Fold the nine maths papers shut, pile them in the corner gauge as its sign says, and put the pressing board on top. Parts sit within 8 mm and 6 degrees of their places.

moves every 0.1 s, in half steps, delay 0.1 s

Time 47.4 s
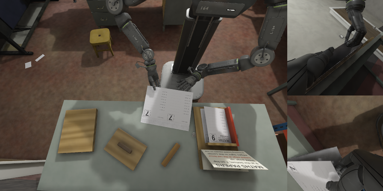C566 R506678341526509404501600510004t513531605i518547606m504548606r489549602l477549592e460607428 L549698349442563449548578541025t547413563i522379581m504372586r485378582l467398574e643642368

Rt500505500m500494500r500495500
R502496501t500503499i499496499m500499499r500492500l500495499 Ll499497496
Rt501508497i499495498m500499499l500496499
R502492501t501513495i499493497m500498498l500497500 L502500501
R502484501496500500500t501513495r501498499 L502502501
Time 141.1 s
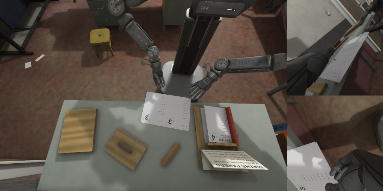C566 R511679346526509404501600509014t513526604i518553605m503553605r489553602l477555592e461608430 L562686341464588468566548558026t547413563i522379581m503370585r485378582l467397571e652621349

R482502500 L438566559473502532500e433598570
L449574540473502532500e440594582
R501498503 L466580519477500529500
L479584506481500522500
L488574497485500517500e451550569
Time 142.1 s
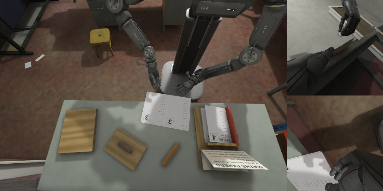C566 R508680346526509404501600509014t513526604i518553605m503553605r489553602l477555592e460607431 L549711349441563449547578542026t547413563i522379581m503370585r485378582l467397571e633645373

hold
R500498500 L501498489
R501498498 L500496482
L499496479
L499496484
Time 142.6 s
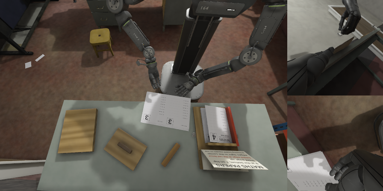C566 R508680346526509404501600509014t513526604i518553605m503553605r489553602l477555592e460607431 L548711347442563449548577542026t547413563i522379581m503370585r485378582l467397571e633644372

R501498498 L500494491
L500492496
L503488499
L502484501
R501498498 L502476501
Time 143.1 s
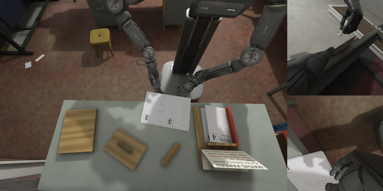C566 R507680346526509404501600509014t513526604i518553605m503553605r489553602l477555592e460607430 L548709345442563449548577542026t547413563i522379581m503370585r485378582l467397571e634644371

L501470498
L502462496
R501500498 L500458496
R498500490 L500460496
R497498479 L500468496
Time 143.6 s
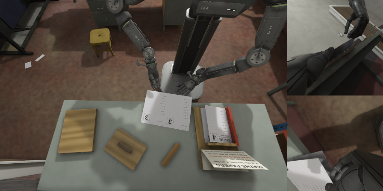C566 R507680345526509404501600509014t513526604i518553605m503553605r489553602l477555592e460608430 L548702345442564449548577542026t547413563i522379581m503370585r485378582l467397571e639641367

R493498463 L500478496e506490487
R492496452500502500500 Le501494489
R492498456
R497498470 L502498501
hold
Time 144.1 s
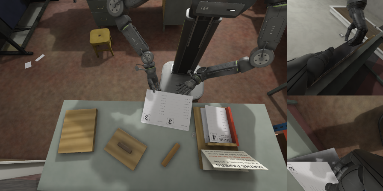C566 R505680336526509404501600509014t513526604i518553605m503553605r489553602l477555592e461609425 L548699344442563449548577542026t547413563i522379581m503370585r485378582l467397571e640640365

hold
hold
Rt500502500i500498500m500497500r500497500l500496500
R500498500t500504500i500496500m500495500r500495500l500494500
Rt500504500i500496500m500495500r500495500l500494500
Rt500504500i500496500m500495500r500495500l500494500
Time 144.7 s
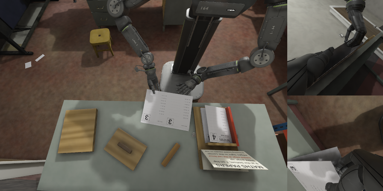C566 R505680335525509404501600509009t513528604i518550605m503550605r489550602l476550592e461609424 L548699344442563449548577542026t547413563i522379581m503370585r485378582l467397571e640640365

Rt500504500i500496500m500495500r500495500l500494500
Rt499504500i500495500m500495500r500495500
Rt499504500i500495500m500496500
Rt500504500i500495500
Rt501503499i500499499m500499499r500496500l500497500
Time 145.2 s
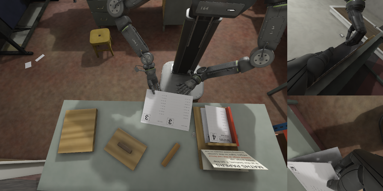C566 R505679335525509404501600509000t512533605i518545606m503544606r489543602l476544592e461609424 L548699344442563449548577542026t547413563i522379581m503370585r485378582l467397571e640640365

Rt501508497i500497498m500498498
Rt501512495i499495497m500496498
Rt501513495i499497498r501498499
Rt501515495i500495498m501496499r501497499l501499499
R504496502r501498499
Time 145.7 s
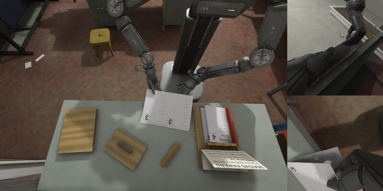C566 R505680335525509404501600509000t513533605i517542605m503542605r489540602l476541592e461609424 L548699344442563449548577542026t547413563i522379581m503370585r485378582l467397571e640640365

R504492502t501514495 L502500501
R502484501495500502500 L502502501
R501474503490498502500 L502506501
R502456505487498505500 L505506494
R505442509486500506500 L511504486
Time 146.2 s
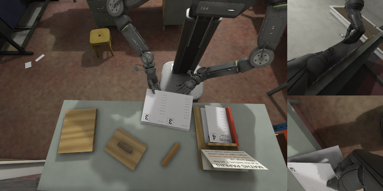C566 R505676335526506404500600506000t513533605i518542605m504541605r490540602l477540591e460608426 L548700344442563449548577542026t547413563i522379581m503370585r485378582l467397571e640640366

R505442509488500507500 L518498473503500499500
R506452510489500508500 L525494463504498495500
R503466508 L533488450509498491500
R505476504 L536484444511496486500
L527488458510498489500e527470471
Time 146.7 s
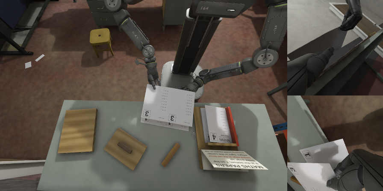C566 R506666337526500403495600499000t513533605i518542605m504541605r490540602l477540591e459604429 L553699336445567451550574545026t547413563i522379581m503370585r485378582l467397571e645636362

R502494501 L515492478
hold
hold
hold
R517494497 L521474497504498495500
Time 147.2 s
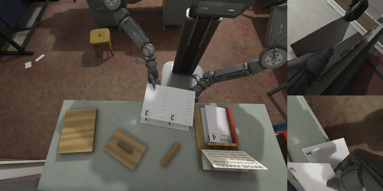C566 R506665337526500403495600499000t513533605i518542605m504541605r490540602l477540591e459603429 L555698332447571453553571547026t547413563i522379581m503370585r485378582l467397571e647634359

R536490491500498500500 L544446492508498493500
R557484483502496501500 L570424485510496489500
R570482479502494501500 L584418483510498489500e597428474
R569484478 L579426483509498491500
R561486481502496501500 L569440487508500493500
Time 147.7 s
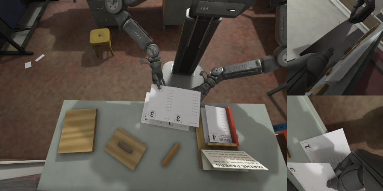C566 R515663334528501404495600499000t513533605i518542605m504541605r490540602l477540591e461608423 L567686329453577456556564553026t547413563i522379581m503370585r485378582l467397571e664623355

R553488483502496501500 L561450490505500494500
R552488485 L560452487505500494500
R563488480500494500500 L570440483508500493500
R581488475502494501500 L582424478509500491500
R593490470502494501500 L583410471510500489500
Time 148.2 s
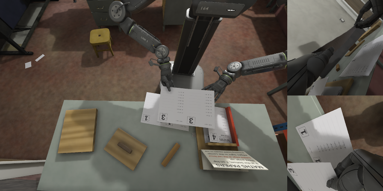C566 R528661329531502405494600500000t513533605i518542605m504541605r490540602l477540591e465615415 L582674326458582461559558556026t547413563i522379581m503370585r485378582l467397571e680609356

R597492470502494501500 L575406465511500487500
R597496470502492501500t502515495i499496498r500499500 L558410464512500488500
R596498471502492501500 L544416464512500488500
R596500471502492501500 L530428466512502488500e519416498
R598500472500492500500 L520442468511504487500e503414486
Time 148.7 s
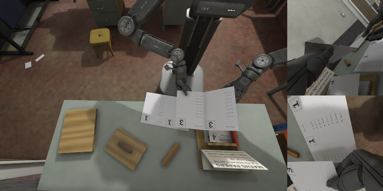C566 R549660322536503407494600501000t514533605i518543606m504541605r490539603l477540591e478626401 L596655319466588468564547561026t547413563i522379581m503370585r485378582l467397571e691589358

R598502472502492501500 L510462465511504487500
R596504471502492501500 L507478463511506487500e460408458
R595506469 L505500458511506487500e453422455
R590510466503494499500e579524452 L503520457511508487500e451450458
R571526472504496500500 L501546462511508487500e450486460
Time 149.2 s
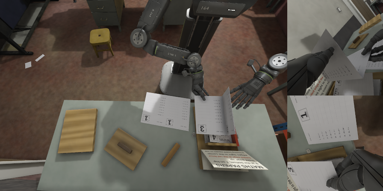C566 R571661315540504409493600502000t514533605i518543606m504541605r490539603l477540591e494632389 L599650310473593477571536561026t547413563i522379581m503370585r485378582l467397571e684572351

R548544479505498503500 L495566469511508487500e453518464
R527550486505500503500 L488572479510506485500
R513548491505500503500 L479568488510506485500
R506546492507500504500 L477550498510506485500
R504544491509500504500 L479534506512506484500
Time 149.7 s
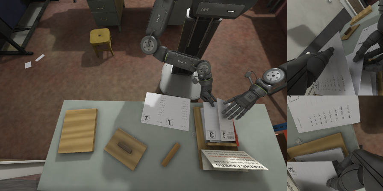C566 R580670310541508409491599505000t514533605i518543606m504541605r490540603l477540591e503636385 L597664305482597486577523559026t547413563i522379581m503370585r485378582l467397571e672575343

R504538491513500506500 L485520508509504486500
R504528493514500507500t500511496i500498499m500498499 L492514507507504490500
R503516495516500508500t500504499i500499500m500499500 L496508505
R504508495519500507500t500499500i500501500m500501500r500501500
R504502495523500507500t500499500m500501500l500502500
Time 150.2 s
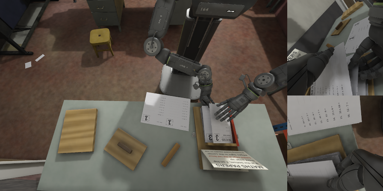C566 R581678309541519411487598515000t513533605i518543606m504542606r490540603l477540591e506635382 L595668306489599493580514558026t547413563i522379581m503370585r485378582l467397571e664571339

R505500498526502506500t500498500i500502501m500502500r500502500l500503500
R505500498527502504500t500499500i500504501m500503500r500503500l500503500 L501500503
R511498501525502503500t500496499i500506500m500506500r499507500l499507500
R521498512521502503500t500492499i500513500m500509500r500511500l499510500 L501500503
R533498527516502503500t500494499i500511499 L500502500501500498500
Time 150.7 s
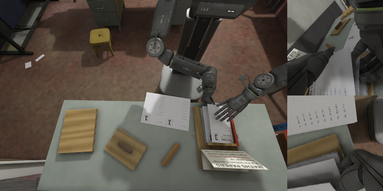C566 R582679308539537416484593533005t513528605i518546606m504547605r489546603l477546591e510632376 L595669306489599493580513558026t547413563i522379581m503370585r485378582l467397571e664572339

R539498543510500503500t500498500i500506500m499505500r501506499l500507501 L498504499
R537498552504500502500t499501500m499505501 L498512499
R518494553496500498500i500498500m500501500 L498538499501498498500
R501492554491500496500t500501500l500501500 L499566497
R485492544489500495500t500501500 L500584496504500493500
